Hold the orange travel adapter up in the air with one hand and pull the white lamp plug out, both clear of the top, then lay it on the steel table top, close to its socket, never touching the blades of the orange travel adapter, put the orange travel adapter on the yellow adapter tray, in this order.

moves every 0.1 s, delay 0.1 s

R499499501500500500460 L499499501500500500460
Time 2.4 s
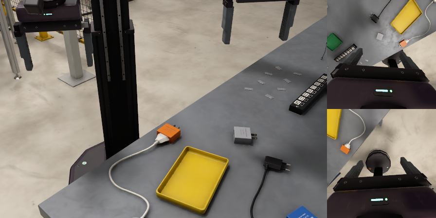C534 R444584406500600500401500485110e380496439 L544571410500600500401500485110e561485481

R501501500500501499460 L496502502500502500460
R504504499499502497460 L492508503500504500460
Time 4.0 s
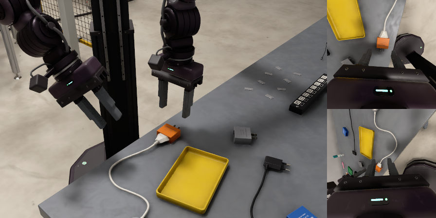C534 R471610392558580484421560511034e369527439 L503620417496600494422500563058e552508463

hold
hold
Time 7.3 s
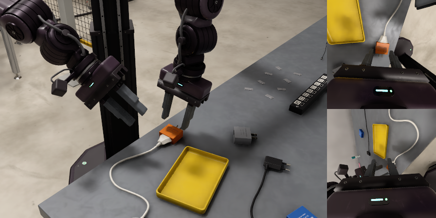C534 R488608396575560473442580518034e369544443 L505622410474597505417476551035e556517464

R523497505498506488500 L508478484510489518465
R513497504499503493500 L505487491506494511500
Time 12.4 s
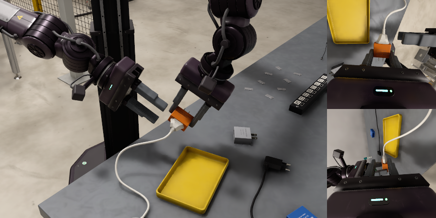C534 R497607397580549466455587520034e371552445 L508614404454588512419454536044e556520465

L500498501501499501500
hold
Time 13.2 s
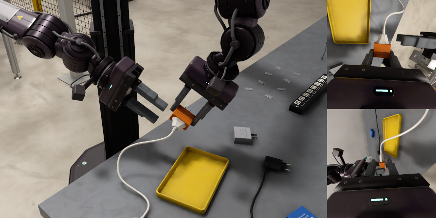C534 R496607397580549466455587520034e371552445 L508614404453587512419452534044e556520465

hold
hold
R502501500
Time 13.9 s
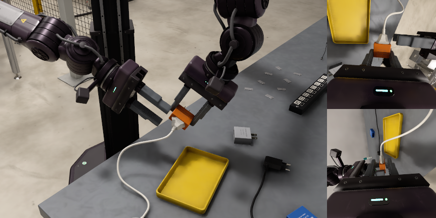C534 R500610396581549466456587520034e377556446 L508614404453587512419452534044e556520465

R515508495500500500466
R510505497
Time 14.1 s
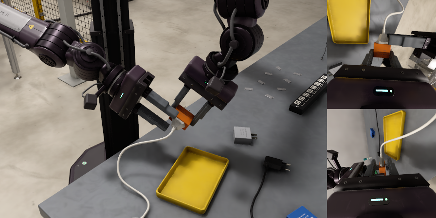C534 R504612394581548466456588519034e381558445 L508614404453587512419452534044e556520465

R504502499
R501500501
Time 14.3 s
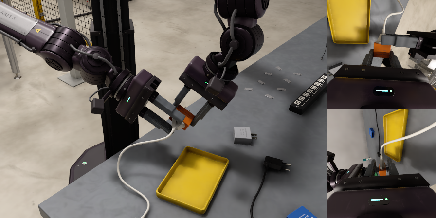C534 R506613393581548466456588520034e382558445 L508614404453587512419452534044e556520465

hold
hold
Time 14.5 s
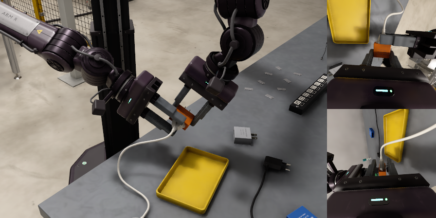C534 R506613393581548466456588520017e382558445 L508614404453587512419452534044e556520465

hold
hold
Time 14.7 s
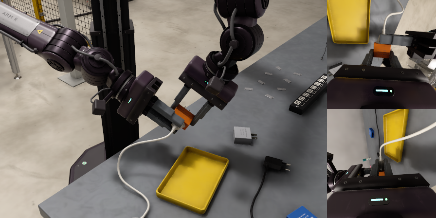C534 R506613393581548466456588520013e382558445 L508614404453587512419452534044e556520465

hold
hold
R498498500
hold
hold
L500500502
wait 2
R498499500 L500500503
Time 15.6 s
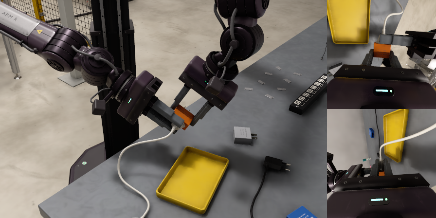C534 R506613393581548466456588520013e382558445 L508614404453587512419452534044e556520465

R497499498 L501500504
R496498495 L502500507
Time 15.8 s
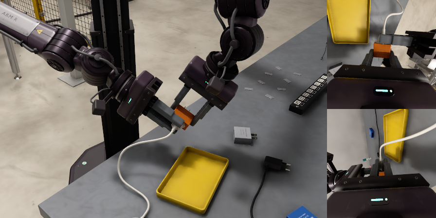C534 R506613393581548466456588520013e382558445 L508614404452587511419452534044e557520465

R494498491 L503500510
R491499486499501500500 L504500512
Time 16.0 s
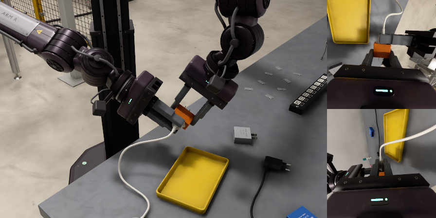C534 R507613393582548468456588519013e383558445 L508613404452587510419452534044e558520466

R489499481 L505501515
R486500477 L505502518
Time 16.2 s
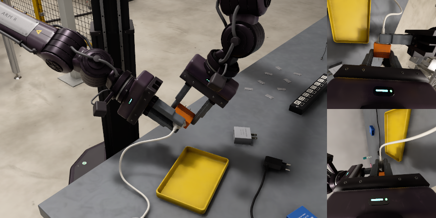C534 R507613393583547470456588518013e383558445 L509613405452587509419452534045e559520467

R485501475 L506502519
R497500494 L501497507e500496501
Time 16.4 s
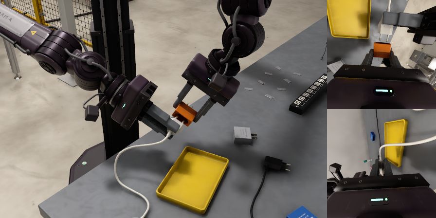C534 R503613387581548466456588519013e382557444 L510614409453587512419452534044e561520469

R498499498 L500498505
hold
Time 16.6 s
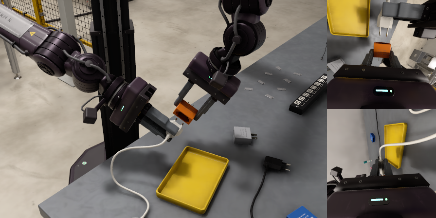C534 R503613386581548466456588519013e383557444 L511614410453587512419452534044e561519469

hold
hold
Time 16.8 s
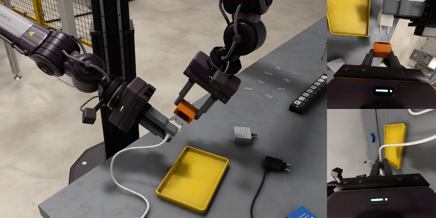C534 R503613386581548466456588519013e382557444 L511614410453587512419452534044e562519469

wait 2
R497503504501499503500 L500499498499501499500
R494508508502497508500 L501500495498501497500
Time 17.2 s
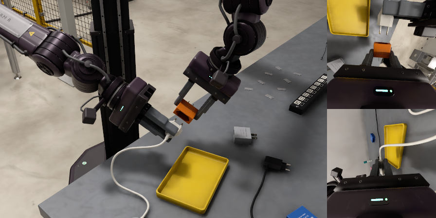C534 R503613386581549466455587519013e382557444 L511614410453587512419452534044e561518469

R488515513504495514500e505494495 L502500490497501494500
R483522518506493519500e509492493 L503500486496501491500
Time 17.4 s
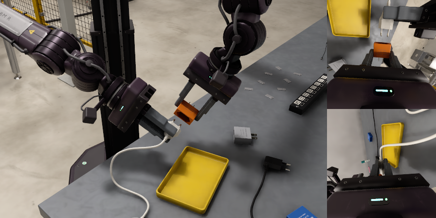C534 R501616388577556470448583520013e383555443 L511614408456589511418455536044e559518467

R482524518507493520500e514495494 L505501482495502489500
R484522515506494518500e517497495 L506501480495502489500
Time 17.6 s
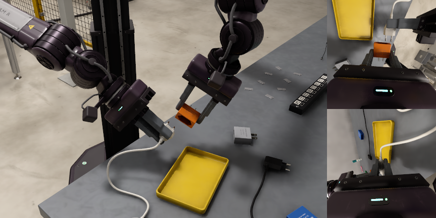C534 R498622392570568477435573521013e385554442 L512614404462592508416462538044e556516465

R490519512504496512500 L506500480495502489500
R495515506502498506500 L506500481494502488500
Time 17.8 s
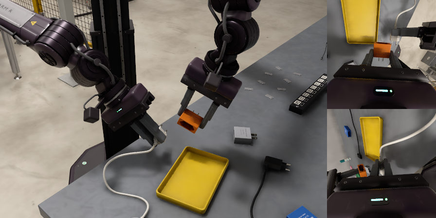C534 R495626395562577483426564521013e387554441 L514615399470595505414471541044e552515462

R497512503 L505500483494502489500
R498510502 L504500485495502491500
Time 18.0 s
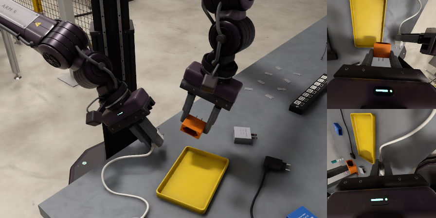C534 R494630396559579485424561521013e389554441 L515615395479598501412481544044e549515460

R499507501 L502500490497501494500
R500503501500500500510 L501499495498500497500
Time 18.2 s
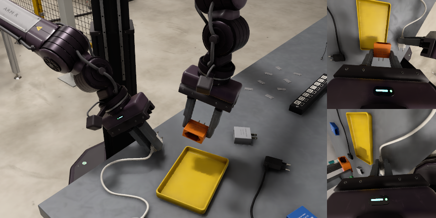C534 R494632396559579485424561521013e389555442 L516615391485599499412487545044e546514459

R500500501500500500509 L501499499499500498500
hold
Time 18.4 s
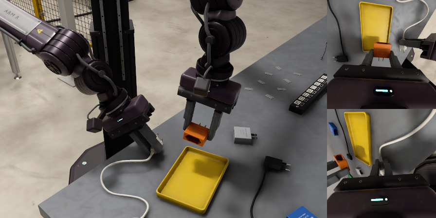C534 R494633396559579485424561521013e389555442 L516615390487599497412489545044e546514458

L499499502
hold
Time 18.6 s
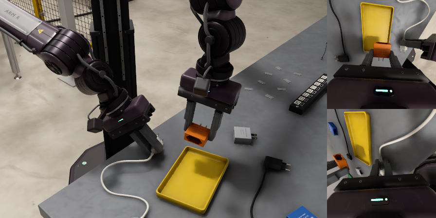C534 R494633396559579485424561521015e389555442 L516615390487599497411490545044e546514458

hold
hold
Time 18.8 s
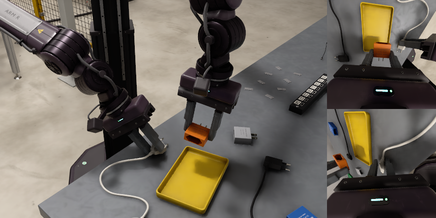C534 R494633396559579485424561521022e389555442 L516615390487599497411490545044e546514458

hold
R497498502500500500534 L500502500
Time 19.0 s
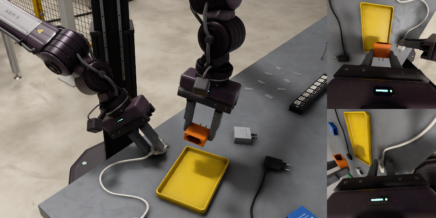C534 R494633396559579485424561521022e389555442 L516615390487599497412490545044e546514458

R495496502 L500506498499501499500
R491494503 L501511495498501496500
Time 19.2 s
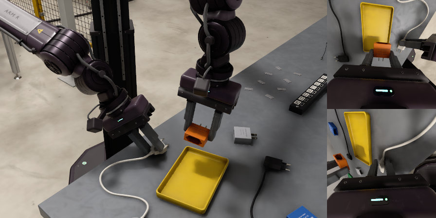C534 R493632396559579485424561521022e388555442 L516616390487599497412490546044e545515458

R488491504 L502516493497501495500
R489487503 L502519493497501495500
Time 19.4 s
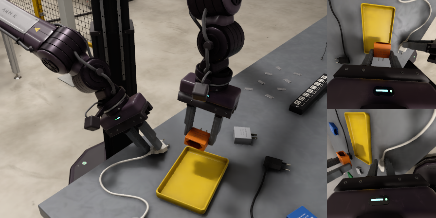C534 R491631397559579485424561521023e385555442 L517619388491599496412494547044e542517457

R493483502 L502520494498500496500
R495480498 L501520497499500497500
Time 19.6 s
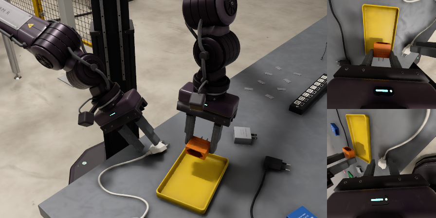C534 R489628397559579485424561521052e383553442 L517624386494600494412497547044e539521455

R494478491 L501519500
R491475481e500484493 L500516501
